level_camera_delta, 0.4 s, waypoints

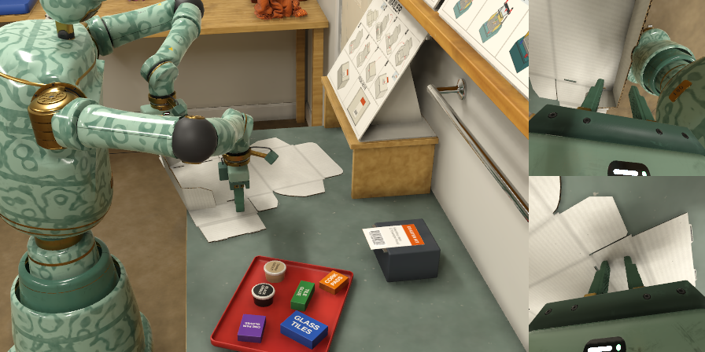R -87 918 1475, 0 100 2, 12 2 -99, 27. L -273 837 1626, 1 100 -1, -93 0 -37, 45. Base. Camera 933, -1 50 87, 100 3 0

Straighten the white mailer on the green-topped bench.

R500502499500500500501 L498548500500502500460 B500500500
